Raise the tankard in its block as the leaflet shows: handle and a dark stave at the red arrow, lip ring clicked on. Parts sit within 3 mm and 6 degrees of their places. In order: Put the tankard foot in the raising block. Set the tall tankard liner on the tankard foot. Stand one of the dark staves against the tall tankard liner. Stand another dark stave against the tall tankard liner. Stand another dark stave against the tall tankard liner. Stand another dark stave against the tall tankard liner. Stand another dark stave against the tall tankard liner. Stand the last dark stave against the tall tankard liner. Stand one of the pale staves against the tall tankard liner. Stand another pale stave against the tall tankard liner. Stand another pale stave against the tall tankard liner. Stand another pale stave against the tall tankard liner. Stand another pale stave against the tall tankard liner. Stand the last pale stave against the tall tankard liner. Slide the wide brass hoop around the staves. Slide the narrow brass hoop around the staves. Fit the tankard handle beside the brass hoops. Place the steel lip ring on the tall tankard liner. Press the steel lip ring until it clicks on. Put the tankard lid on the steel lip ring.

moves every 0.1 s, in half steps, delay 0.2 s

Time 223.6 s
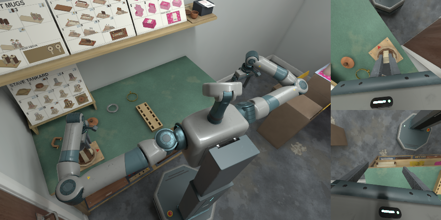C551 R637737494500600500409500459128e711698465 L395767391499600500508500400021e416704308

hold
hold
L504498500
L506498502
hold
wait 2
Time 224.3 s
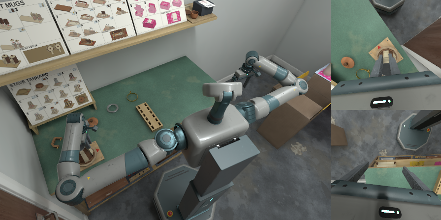C551 R637737494500600500409500459128e711698465 L396767391499600500508500400021e416704308

L498508498
L494518498498498500500
L492522498
L494520498
L496518500
L500520498
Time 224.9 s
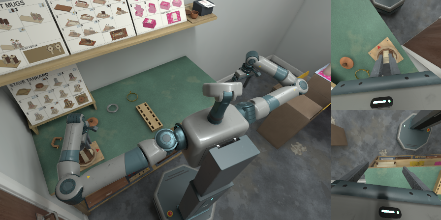C551 R637737494500600500409500459128e711698465 L395770391500600499509499400021e415704309

L500520498
L502520498
hold
L502506498
hold
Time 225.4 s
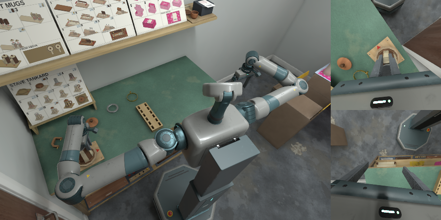C551 R637737494500600500409500459128e711698464 L394775391499600499509499400021e415704309

hold
L500500498502500500510
L500500498500500500508
hold
L502498500
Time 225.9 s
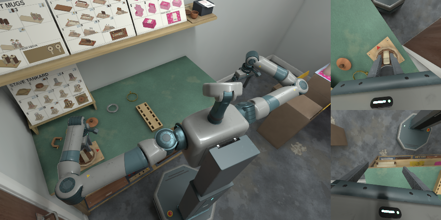C551 R637737494500600500409500459128e711698465 L394775391499600500509500400029e415704309

L502492500
L502480500
L502462500
L504442500
L487436515
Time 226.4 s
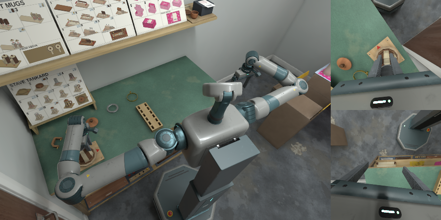C551 R637737494500600500409500459128e711698465 L394773391499600499509499400029e415704309

L456442542
L420460577500502498540
L393480602500502498540
L382498615500500500540
L376508617500500502540
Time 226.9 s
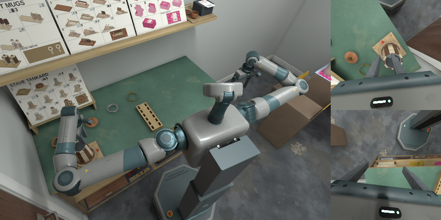C551 R637737494500600500409500459128e711698465 L384762402501600499508499400067e409701322

Re500502500 L376518617502500502540e462478650
L378532615502500504518e471484658
L384554607e481492659
L395584596
L418614575500500504500
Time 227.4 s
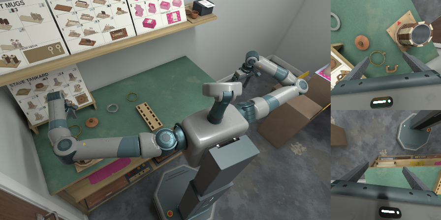C551 R637737494500600500409500459128e711698464 L357767427502600500508500400124e401697355

L445636549
L469630524
L486604507
L494566500
hold
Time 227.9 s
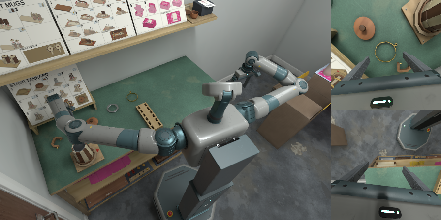C551 R637737495500600500409500459128e711698464 L346793439501600499508499400124e402707377

L500510498
L502500498
hold
hold
L502510498
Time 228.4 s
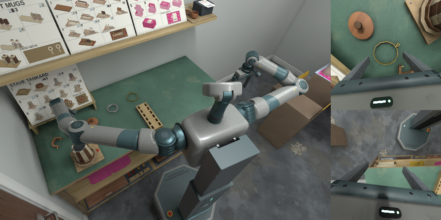C551 R637737494500600500409500459128e711698464 L345797439500600500508500400124e402709378

L502524500
L504538500
L504542500
L502540498
L500534498e505516518
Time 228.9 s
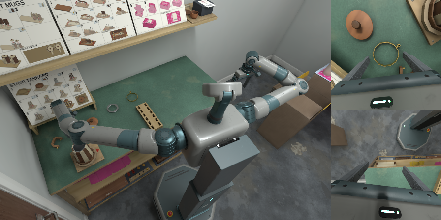C551 R637737494500600500409500459128e711698464 L346803439500600500508500400124e402712379

L502522498e505508512
Le503500510
hold
hold
hold
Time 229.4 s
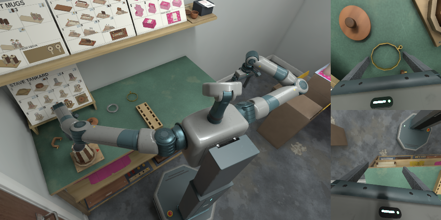C551 R637737494500600500409500459128e711698464 L346808439500600500508500400124e403714381

L502498500500502500460
L502498500500502500460
L502496498500500500460
L502496498500500500490
L502496498500500500490
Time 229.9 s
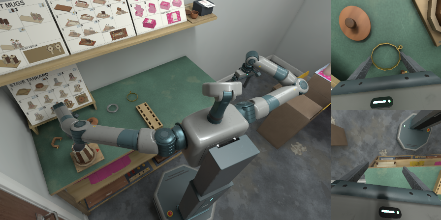C551 R637737494500600500409500459128e711698464 L346808439500600500507500400103e403714381

L502498498502500500490
hold
L502498498
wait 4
L500480498
L500458498
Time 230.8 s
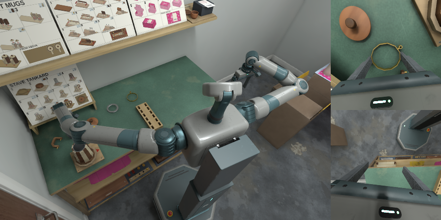C551 R637737494500600500409500459128e711698464 L346808439500600500508500400103e403714381

L502416498
L504384498
L508354494500494500500
L513344483498486500500
L528346462498468500500e496434434
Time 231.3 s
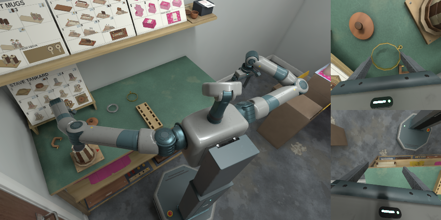C551 R637737494500600500409500459128e711698464 L346790438500600501508501400103e401706375

L543362440500448498500
L559400415500424498500
L572440396500408498500
L580476385500398498500
L582492385500396496500
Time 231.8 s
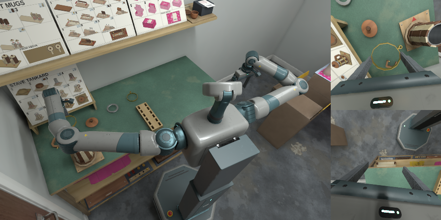C551 R637737494500600500409500459128e711698464 L355764426499600500548501412103e401696353

L582500385500394496500
L582502387500396496500
L580502389500400498500
L574502398500408498500e546524393
L560500419500426498500e540524420
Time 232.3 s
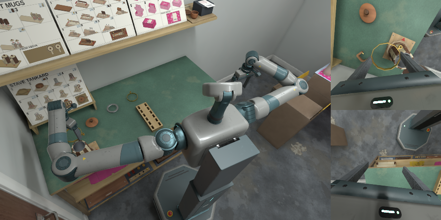C551 R637737494500600500409500459128e711698464 L371763401499600500595501470103e408700324

L541500444500446496500
L522500471500470496500
L511500485
hold
hold
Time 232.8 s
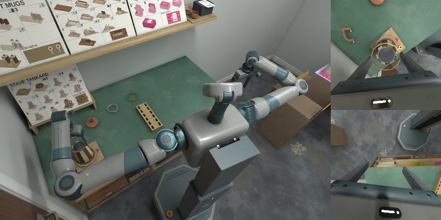C551 R637737494500600500409500459128e711699465 L380764390500600500600500508103e413704312

hold
hold
hold
L502514500
L502530502
L502550500
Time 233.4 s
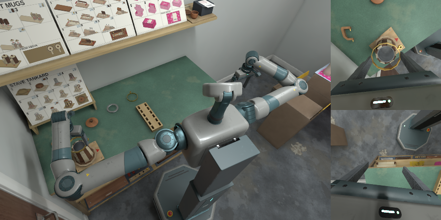C551 R637737494500600500409500459128e711699465 L380764390500600500600500508103e414704312

L502564500
L502572498
L502576498
L502574498
L502572498
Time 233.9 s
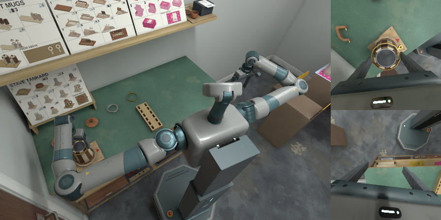C551 R637737494500600500409500459128e711699465 L380776390501600500600499508103e413704312

L502558498500500502500
L500544498
L502534498
L502526498
L502518498
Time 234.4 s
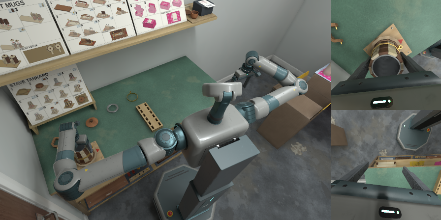C551 R637737494500600500409500459128e711699465 L380790390500600499600500508103e413704314

hold
hold
hold
hold
L502500498500500500515
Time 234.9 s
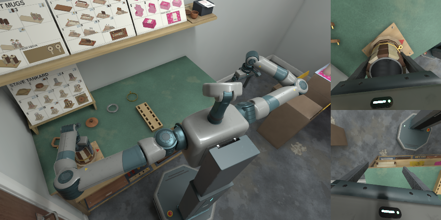C551 R637737494500600500409500459128e711699465 L380793390500600500600500508103e412704314

hold
hold
hold
L502488500
L500470500
L500442500
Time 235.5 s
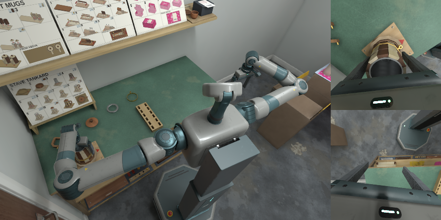C551 R637737494500600500409500459128e711699465 L380793390500600500600500508118e412704314

L502416500e507504490
L502396500e505504490
L502388500e502502496
L502384498e498498504
L502382500e494496508
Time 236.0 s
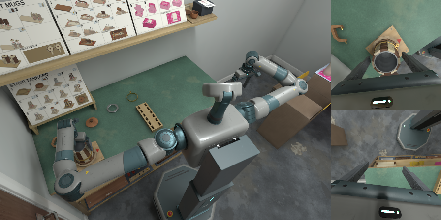C551 R637737494500600500409500459128e711699465 L380776390500600500600500508118e414704312

L513406525498510500494
L534450572498526500500
L552496615498542500500
L562524641500552500500
L566536645500554498500
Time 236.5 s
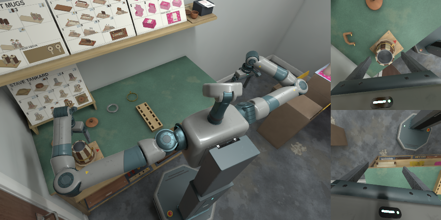C551 R637736494500600500409500459128e711699465 L384760400500600500600500496112e410702319

L566538643500554498500
L566538641502552500500e469480632
L566540641502552500500e474484638
L566540643502554500500e482484641
L566540643502554500500
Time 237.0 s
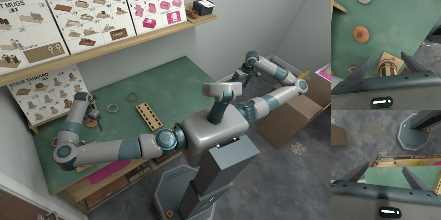C551 R637737494500600500409500459128e711698464 L398768431500600499590500457112e402697346

L564540643502554500500
L564538643502552500500
L564540643502552500500
L564540643502552500500e526510653
L564540643504554500500
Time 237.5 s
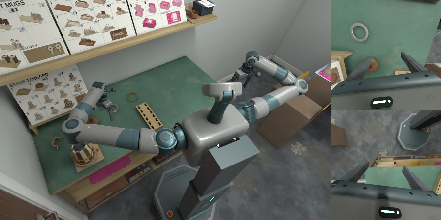C551 R637737495500600500409500459128e711698464 L412778462500600498566499425112e402698379

L564540641502554500500
L564540641502554500500
L564538643502552500500
L564538643504552500500e576530642
L564538643504552502500e588530639
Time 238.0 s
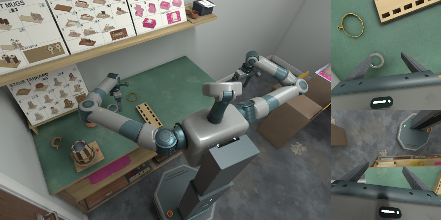C551 R637737495500600500409500459128e711698464 L426787493500600498531498405112e412702411

Re498502504 L562538639504552502500e600532637
L557536631502550502500
L548530612502542502500
L535524582502530502500
L519514549504518502500
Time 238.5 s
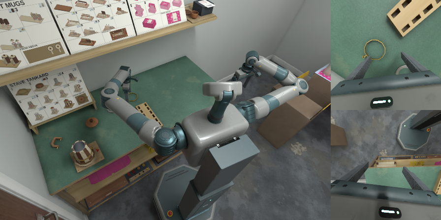C551 R637737495500600500409500459128e711698464 L440795523500600499494499400112e433709440

L507504522
L500500504502504500500
L498498498
hold
hold
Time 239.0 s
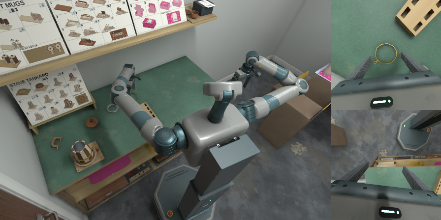C551 R637737494500600500409500459128e711698464 L442797529500600500485500401112e440712446

hold
hold
hold
L496496494
hold
hold
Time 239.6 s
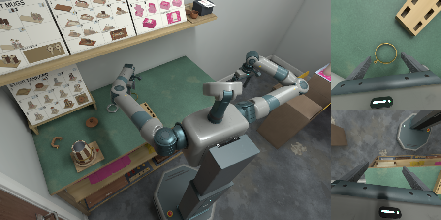C551 R637737495500600500409500459128e711698464 L442797529500600500485500401112e440712445

hold
L500510496
L502524496
L502538496
L502542498
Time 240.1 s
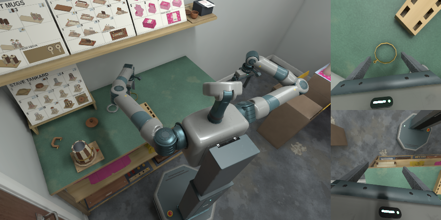C551 R637737495500600500409500459128e711698464 L442799529500600500486500401112e440713445

L500540496
L500534496
L498520496
hold
hold
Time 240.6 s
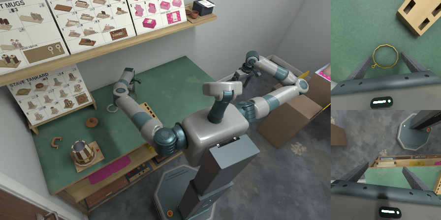C551 R637737495500600500409500459128e711698464 L442807529500600499485499401112e442718446

hold
L500498498502500500460
L500498498502500500460
L500498496500500500460
L500498496500500500490
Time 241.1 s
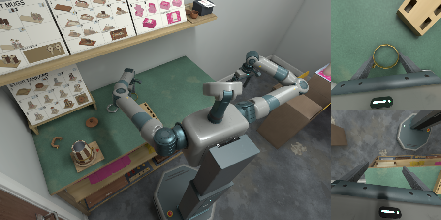C551 R637737495500600500409500459128e711698464 L442807529500600500485500401092e441718446

L500498496500500500490
L500498498500500500490
hold
hold
hold
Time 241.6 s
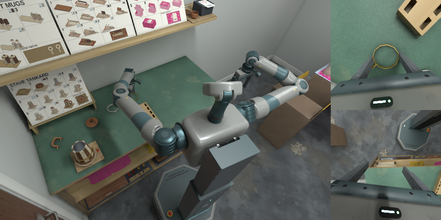C551 R637737495500600500409500459128e711698464 L442807529500600500485500401092e442718446

L500498496
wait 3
L500478496
L498456494e492470498
L491418480502504500500
L482394457500510500500
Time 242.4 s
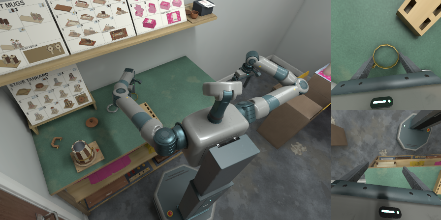C551 R637737495500600500409500459128e711698464 L442805529500600500485500401092e441716445

L463394418500522500500
L447414379498532498500
L436440351498540498500e390454366
L431454342498542498500
L431460340498544498500
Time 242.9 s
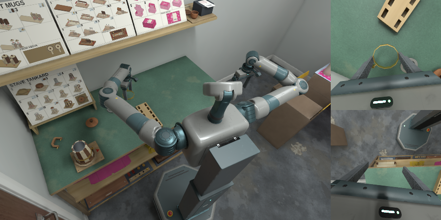C551 R637737495500600500409500459128e711698464 L434786511499600501469501405092e422703427

L431462340498544498500
L431462340498544498500
L431464338498544498500e447484345
Re496502506 L429464340498544500500e459484346
L429462340498544500500e472484347
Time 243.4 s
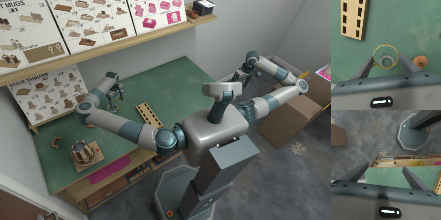C551 R637737495500600500409500459128e711698464 L419778478500600501440501420092e405698393

Re495516510 L431464340498542500500
L431464340498542500500
L431462342498544500500
L429464338498544500500
L429462340498544500500
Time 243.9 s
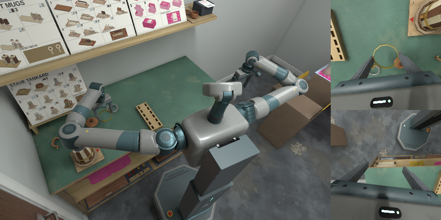C551 R637737494500600500409500459128e711698464 L404770444500600501418500443092e401696358

L429462340498544500500
L431464342498544500500
L431464342498542500500
L433472345498542500500
L438484357498538502500
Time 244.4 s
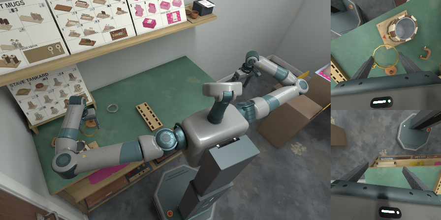C551 R637737494500600500409500459128e711698464 L389763410500600501404501472092e407700327

L454504392498528502500
L472520433498518502500
L488520471e509510487
hold
hold
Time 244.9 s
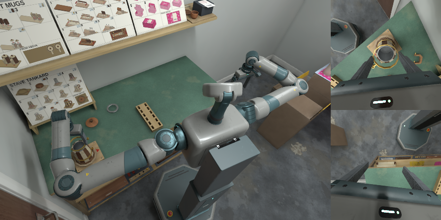C551 R637736494500600500409500459128e711698465 L379764389500600500400500492092e414703312

hold
hold
hold
hold
L502498500
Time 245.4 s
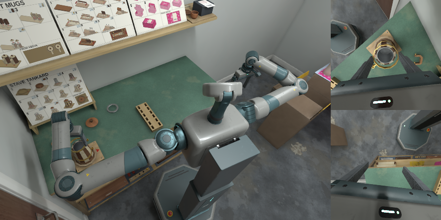C551 R637737494500600500409500459128e711698465 L379764389500600500400500492092e414704312

L504498502
hold
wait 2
L502508500
L502520500
L502528500
